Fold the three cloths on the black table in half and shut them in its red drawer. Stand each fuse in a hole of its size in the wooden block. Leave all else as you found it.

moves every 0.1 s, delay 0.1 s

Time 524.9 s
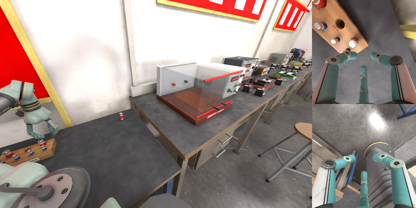C530 R604591276501600500434500425050t500467646i529516647m472517647e622514210 L361606360500600500457500590038t500527646i524486646m477487647e372557291 E540530

L557498541500497500500
L556498540
L555498539501497499500e519503545
L554498538e521504545
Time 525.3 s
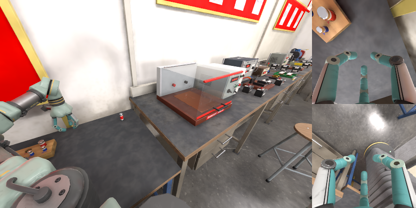C530 R603591276501600500434500425050t500467646i529516647m472517647e623514210 L379607373500600500455500589038t500527646i524486646m477487647e376559304 E540530

L553498538501497499500e523506544
L552497537
L551497536500497500500
L550498535
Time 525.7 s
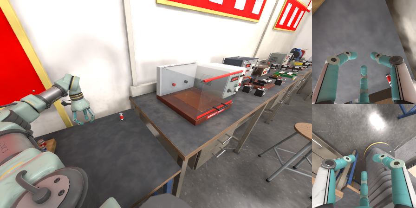C530 R603591276501600500434500425050t500467646i529516647m472517647e622514210 L395606386500600500452500588038t500527646i524486646m477487647e383560317 E540530

L550498535500497500500
L549498534
L548498534501497500500
L547498533
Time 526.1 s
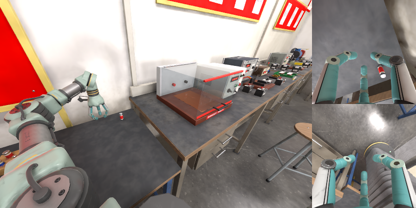C530 R603591275501600500434500425050t500467646i529516647m472517647e622514210 L411606398500600500450501587038t500527646i524486646m477487647e393560331 E540530

L546498533501497500500
L543498530
L538499527500498500500
L531504521
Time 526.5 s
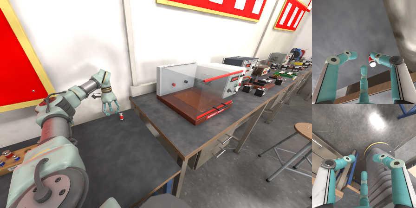C530 R603589269501600500433500426050t500467646i529516647m472517647e621512203 L428605405500600500449500586038t500527646i524486646m477487647e406558339 E540530

L523509516
L514512509
L507512504
L503512500
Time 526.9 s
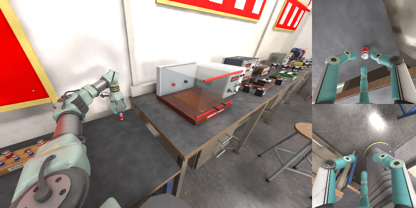C530 R603591275501600500434500425050t500467646i529516647m472517647e622514209 L434609415500600499447501585038t500527646i524486646m477487647e414560348 E540530

L501512499
L500512499
L500511498
L500509498
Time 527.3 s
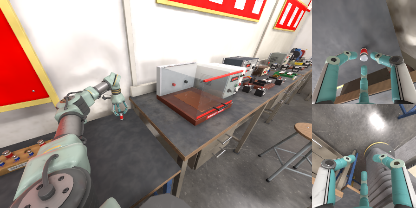C530 R603589269501600500433500426050t500467646i529516647m472517647e621512203 L437612412500600500448500585038t500527646i524486646m477487647e415561345 E540530

L500507498
L500504499
hold
hold
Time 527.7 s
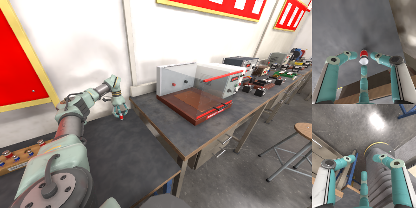C530 R603589269501600500433500426050t500467646i529516647m472517647e621512203 L437615412500600500448500585038t500527646i524486646m477487647e415562345 E540530

hold
hold
Lt500496500i496502500m504502500
hold
Lt500496500i496502500m504502500
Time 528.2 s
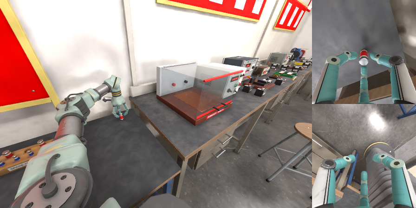C530 R603589269501600500433500426050t500467646i529516647m472517647e621512203 L437615412500600500448500585034t500525646i522487647m478488647e415562345 E540530

Lt500496500i496502500m504502500
L500498498t500496500i496502500m504502500
Lt500496500i496503500m504502500
Lt500496500i496503500m504503500
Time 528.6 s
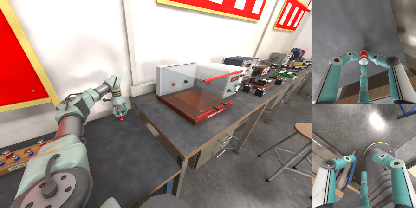C530 R603589269501600500433500426050t500467646i529516647m472517647e621512203 L437615412500600500448500585024t500520646i518489647m483490647e415562345 E540530

Lt500496500i496503500m504503500
Lt500496500i496502500m502501500
Lt500496498i494503497m506503497
Lt500487493i483509489m517510489
Lt500480488i474515481m527515481
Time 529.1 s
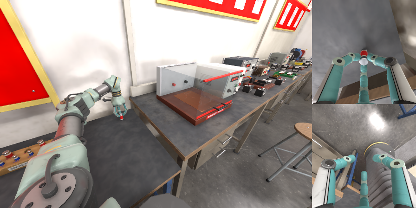C530 R603591275501600500434500425050t500467646i529516647m472517647e622514210 L435616415500600500447500585018t500517647i515492647m485491647e414563348 E540530

Lt500478487i473516480m528516479
Li474515481
Lm527516480
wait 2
L500490498
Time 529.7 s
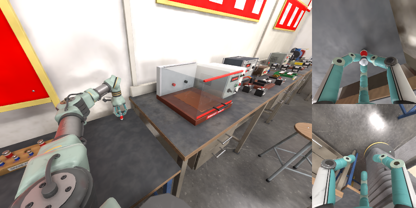C530 R603589269501600500433500426050t500467646i529516647m472517647e621512203 L437615412500600500448500585015t500516645i514492646m486492646e415562345 E540530

L499482498
L496475495
L491472491
L477474480
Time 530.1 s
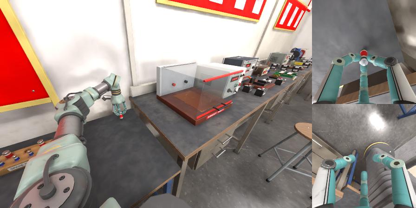C530 R603589269501600500433500426050t500467646i529516647m472517647e621512203 L436612411500600500448500585015t500516645i514492646m486492646e415561344 E540530

L465477469
L456481463
L455484462
L455486463
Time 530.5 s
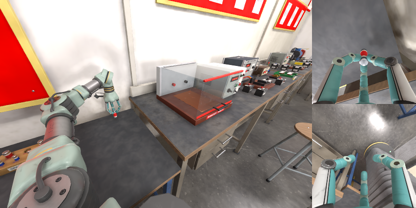C530 R603589269501600500433500426050t500467646i529516647m472517647e621512203 L427604404500600500448500585015t500516645i514492646m486492646e405558338 E540530

L456487464
L455487464
L455488464
L454489463e472500465
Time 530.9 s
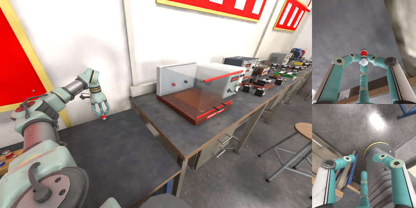C530 R603589269501600500433500426050t500467646i529516647m472517647e621512203 L415601394500600500448500585015t500516645i514492646m486492646e393558327 E540530

L454489463e475497464
L454490463e476493462
L454490464
L454491464
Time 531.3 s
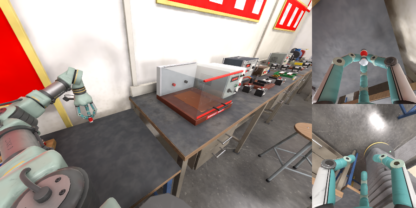C530 R603589269501600500433500426050t500467646i529516647m472517647e621513203 L398598382501600500448500585015t500516645i514492646m486492646e384557315 E540530

L453491464
L453493464
L453494464
L453495465e488496467
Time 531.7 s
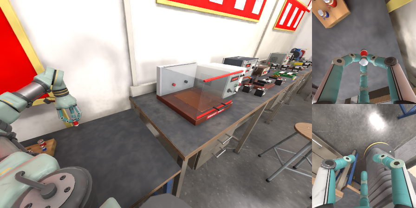C530 R603591276501600500434500425050t500467646i529516647m472517647e622514210 L382597374500600500447500585015t500516645i514492646m486492646e377555306 E540530

L453496464
L453497465
L453498465
L453498465500499501500
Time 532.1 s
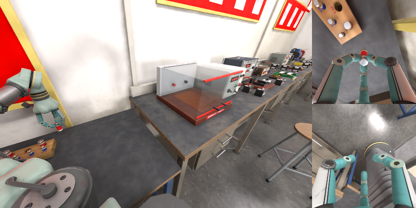C530 R603591276501600500434500425050t500467646i529516647m472517647e622514210 L367596363501600500447500585015t500516645i514492646m486492646e374553295 E540530

L452499465e495497476
L452501465
L453504467
L458510470
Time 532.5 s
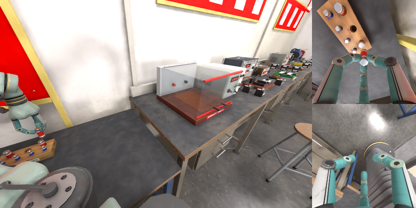C530 R604591276501600500434500425050t500467646i529516647m472517647e623514210 L351596353500600500446500584015t500516645i514492646m486492646e372552287 E540530

L465516475
L474520482
L483521488
L491516493
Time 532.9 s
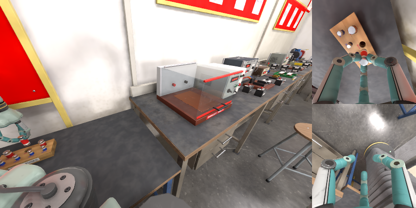C530 R604591276501600500434500425050t500467646i529516647m472517647e623514210 L339601344500600500446500584015t500516645i514492646m486492646e371553283 E540530

L496510496
L499505498
L500502499
hold
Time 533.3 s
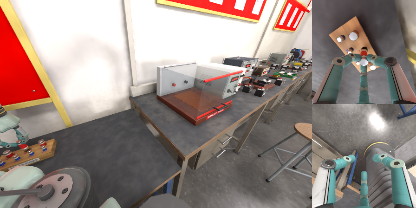C530 R604591276501600500434500425050t500467646i529516647m472517647e623514210 L337606343500600500446500584015t500516645i514492646m486492646e371556282 E540530

Lm527517479
hold
hold
L501500499
L501502499
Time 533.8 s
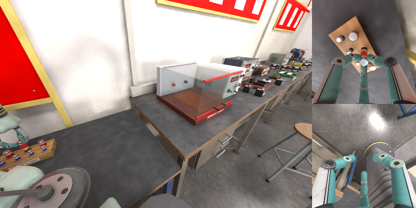C530 R604591276501600500434500425050t500467646i529516647m472517647e623514210 L337606343500600500446500584015t500516645i514492646m486492646e371556282 E540530

L501504500
L500505500e501509500
L500505500
L500504499
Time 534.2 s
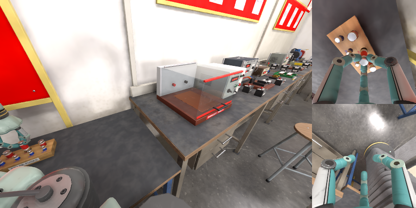C530 R604591276501600500434500425050t500467646i529516647m472517647e623514210 L337608343500600500446500584015t500516645i514492646m486492646e371557282 E540530

L500503499
L500503498
L500503499
L500504498
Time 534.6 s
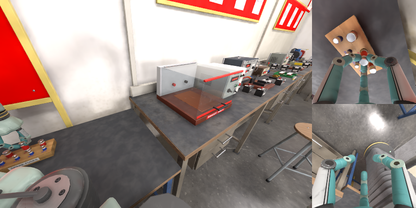C530 R604590276501600500434500425050t500467646i529516647m472517647e623514210 L337609344500600500446500584015t500516645i514492646m486492646e371559282 E540530

L500505499
L501506499
L501506499
L500506499
